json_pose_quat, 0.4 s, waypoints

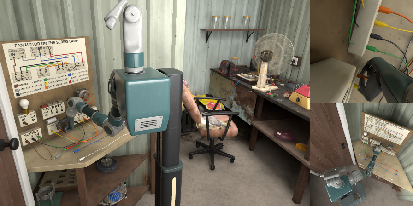R 410 -602 860, 87 9 -49, -45 -29 -85, 0, tips 15 37 105, 18 57 108, 7 45 63, -10 43 56, -22 42 51. Base. Camera 248 788 1520, -31 -88 -35, -94 34 0
{"arm": {"position": [0.410, -0.602, 0.860], "rotation": [0.332, -0.707, 0.495, -0.381], "gripper": 0.000, "thumb": [0.015, 0.037, 0.105], "index": [0.018, 0.057, 0.108], "middle": [0.007, 0.045, 0.063], "ring": [-0.010, 0.043, 0.056], "little": [-0.022, 0.042, 0.051]}, "base": [0.000, 0.000, 0.000]}

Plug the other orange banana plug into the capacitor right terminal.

{"arm": {"position": [0.409, -0.601, 0.861], "rotation": [0.331, -0.707, 0.492, -0.385], "gripper": 0.001, "thumb": [0.015, 0.035, 0.105], "index": [0.018, 0.058, 0.109], "ring": [-0.010, 0.042, 0.057], "little": [-0.021, 0.041, 0.052]}}
